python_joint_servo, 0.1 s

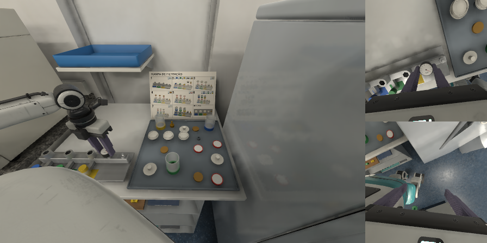R joints -9 113 71 141 152 -103 75, 160 -243 1179, 0 0 -100, 0 -100 0, 128. L joints 93 114 -96 127 87 -89 33, 241 484 946, 0 0 -100, 34 -94 0, 42. Torso joints 396. Base. Head 31 40. Camera 142 44 1375, 65 40 -64, 52 -85 0
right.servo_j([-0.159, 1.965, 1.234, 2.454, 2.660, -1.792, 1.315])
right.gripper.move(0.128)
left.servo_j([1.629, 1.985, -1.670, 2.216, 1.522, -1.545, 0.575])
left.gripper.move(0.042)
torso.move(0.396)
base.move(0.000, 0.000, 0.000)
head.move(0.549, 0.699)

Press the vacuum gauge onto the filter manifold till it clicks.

right.servo_j([-0.160, 1.962, 1.233, 2.457, 2.658, -1.791, 1.316])
left.servo_j([1.643, 1.985, -1.684, 2.216, 1.519, -1.548, 0.572])
left.gripper.move(0.054)
torso.move(0.397)
